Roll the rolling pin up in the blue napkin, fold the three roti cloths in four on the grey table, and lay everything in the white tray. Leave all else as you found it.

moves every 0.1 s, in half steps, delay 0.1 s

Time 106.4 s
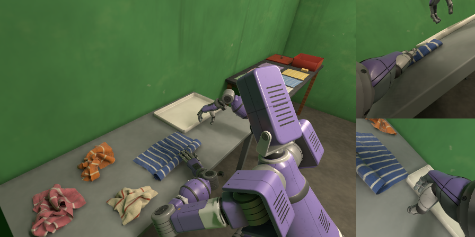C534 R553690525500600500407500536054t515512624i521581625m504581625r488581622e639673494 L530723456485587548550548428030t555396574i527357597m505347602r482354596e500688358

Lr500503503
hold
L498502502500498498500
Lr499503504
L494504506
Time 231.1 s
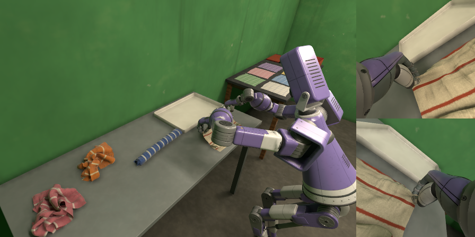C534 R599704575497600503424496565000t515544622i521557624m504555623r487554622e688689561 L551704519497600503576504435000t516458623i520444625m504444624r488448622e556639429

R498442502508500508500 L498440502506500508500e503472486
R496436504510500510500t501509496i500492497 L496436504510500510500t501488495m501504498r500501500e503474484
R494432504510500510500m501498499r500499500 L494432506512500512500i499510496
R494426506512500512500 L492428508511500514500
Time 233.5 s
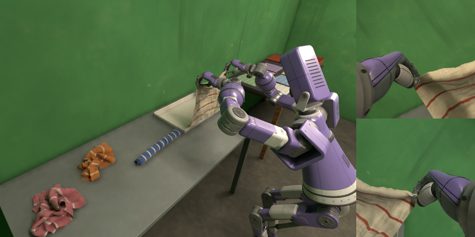C534 R586629586447571546446430546000t515544622i521557624m505555624r487553622e675667569 L538629530447571546554570454000t516458623i521443625m504445625r488449622e560618423

hold
hold
hold
hold
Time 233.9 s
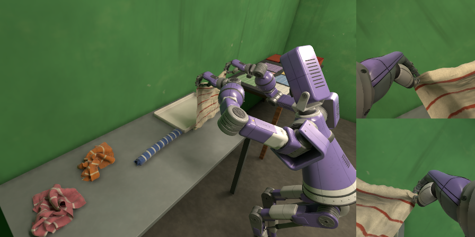C534 R586629586447571546446430546000t515544622i521557624m505555624r487553622e675667569 L538629530447571546554570454000t516458623i521443625m504445625r488449622e560618423

hold
hold
hold
hold
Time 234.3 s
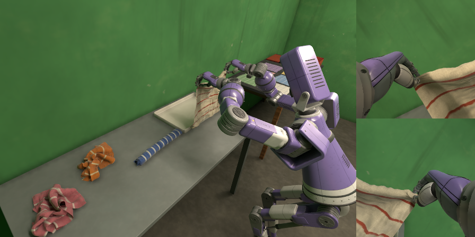C534 R586629586447571546446430546000t515544622i521557624m505555624r487553622e675667569 L538629530447571546554570454000t516458623i521443625m504445625r488449622e560618423

hold
hold
hold
hold
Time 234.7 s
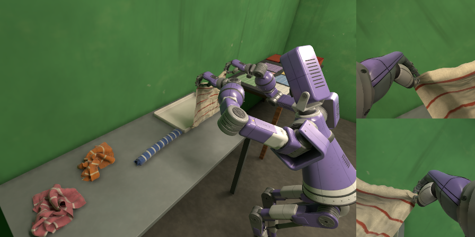C534 R586629586447571546446430546000t515544622i521557624m505555624r487553622e675667569 L538629530447571546554570454000t516458623i521443625m504445625r488449622e560618423

hold
hold
hold
hold
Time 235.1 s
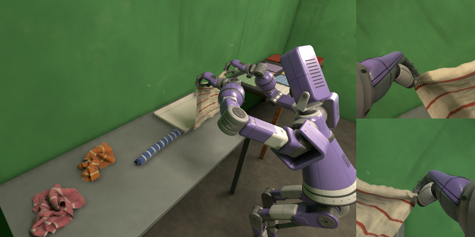C534 R586629586447571546446430546000t515544622i521557624m505555624r487553622e675667569 L538629530447571546554570454000t516458623i521443625m504445625r488449622e560618423

hold
hold
hold
hold
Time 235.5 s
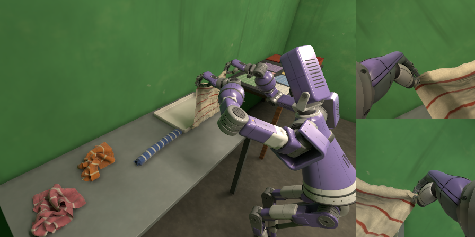C534 R586629586447571546446430546000t515544622i521557624m505555624r487553622e675667569 L538629530447571546554570454000t516458623i521443625m504445625r488449622e560618423

hold
hold
hold
hold
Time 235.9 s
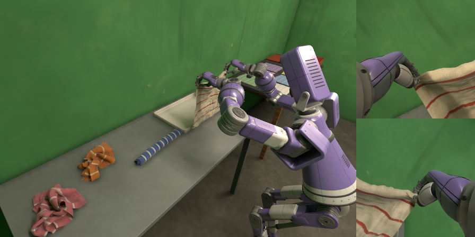C534 R586629586447571546446430546000t515544622i521557624m505555624r487553622e675667569 L538629530447571546554570454000t516458623i521443625m504445625r488449622e560618423

hold
hold
hold
hold
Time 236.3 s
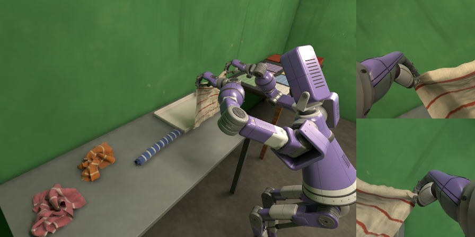C534 R586629586447571546446430546000t515544622i521557624m505555624r487553622e675667569 L538629530447571546554570454000t516458623i521443625m504445625r488449622e560618423

hold
hold
hold
hold
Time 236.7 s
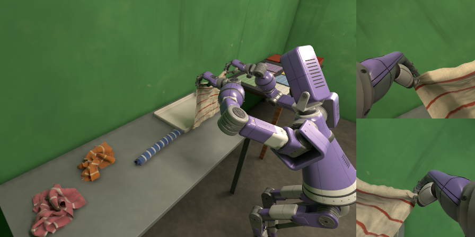C534 R586629586447571546446430546000t515544622i521557624m505555624r487553622e675667569 L538629530447571546554570454000t516458623i521443625m504445625r488449622e560618423

hold
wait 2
R500506500 L502506500498500498500
R502512500498500498500 L502512498
R504522498494500494500 L502524496494500496500
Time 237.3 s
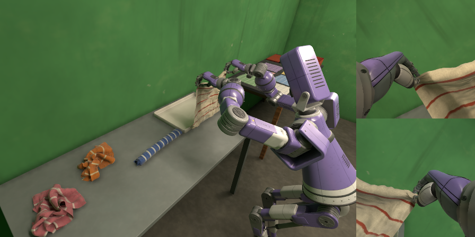C534 R586630586447571546446430546000t515544622i521557624m505555624r487553622e675667569 L538630530447571546554570453000t516458623i521443625m504445625r488449622e560618423

R506532496492500492500 L504532494492500492500
R508538492490500490500e512506502 L508538492492500490500
R510538490490500490500 L510538490490500490500
R514536489490500490500 L515538487490500490500
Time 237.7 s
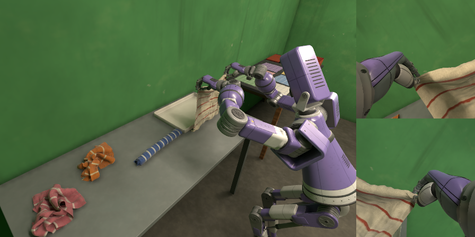C534 R587636585450576543443435549000t515544622i521557624m505555624r487553622e676669569 L539636529451576543557565451000t516458623i521443625m504445625r488449622e560619422

R517534485490500490500 L517534485490500488500e502494494
R523532481490500488500 L521532481490500488500e502494492
R525530479490500488500 L525528479488500490500
R527528477488500488500 L527528475488500490500
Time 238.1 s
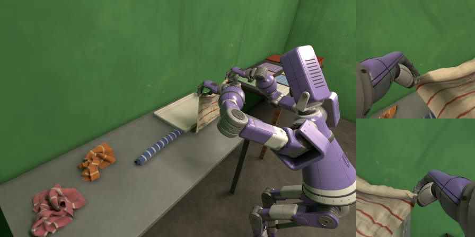C534 R591643582456582537438443553000t515544622i521557624m505555624r487553622e679670569 L543643526457582537562557447000t516458623i521443625m504444625r488449622e560619421

R527528475488500488500 L529528475490500488500
R527528475490500490500 L527528475490500488500
R527530477490500490500 L527530477490500488500
R525530479490500490500 L525530479490500490500
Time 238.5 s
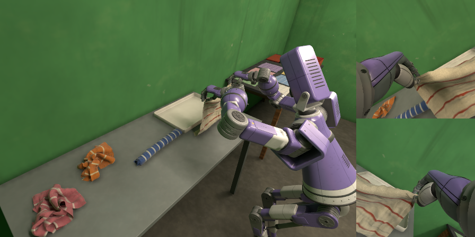C534 R597649577463588531434452557000t515544622i521557624m505555624r487553622e681671569 L549649521464588531567548443000t516458623i521443625m504444625r488449622e560620419

R525532479490500488500 L525532479490500490500
R523532479490500490500 L523532479490500490500
R523532479490500490500 L523532479490500490500e502496494
R523530479490500490500 L523530481490500490500
